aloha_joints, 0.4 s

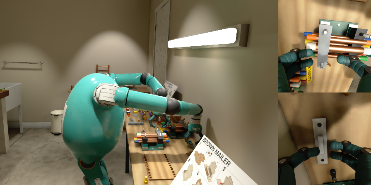R joints 85 33 -80 54 89 -77 -127, 591 -148 28, -1 0 -100, -97 26 1, 19, tips 0 -18 129, 12 18 131, -12 18 131. L joints 103 24 -84 95 -86 81 -94, 377 -63 124, -1 4 -100, -100 10 1, 46, tips 0 33 129, 12 -31 130, -12 -31 131. Torso joints 477. Base. Camera -98 -1307 607, 25 95 -19, 97 -25 3
[1.799, 0.420, -1.470, 1.661, -1.494, 1.413, -1.641, 0.37, 0.000, 0.033, 0.129, 0.012, -0.031, 0.130, -0.012, -0.031, 0.131, 1.489, 0.582, -1.388, 0.940, 1.555, -1.343, -2.225, 0.15, 0.000, -0.018, 0.129, 0.012, 0.018, 0.131, -0.012, 0.018, 0.131, 0.477, 0.000, 0.000, 0.000]

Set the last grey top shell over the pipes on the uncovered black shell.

[1.746, 0.765, -1.509, 1.982, -1.524, 1.360, -1.303, 0.36, 0.000, 0.032, 0.129, 0.012, -0.031, 0.130, -0.012, -0.031, 0.130, 1.490, 0.583, -1.388, 0.942, 1.555, -1.343, -2.224, 0.15, 0.000, -0.018, 0.129, 0.012, 0.018, 0.131, -0.012, 0.018, 0.131, 0.477, 0.000, 0.000, 0.000]
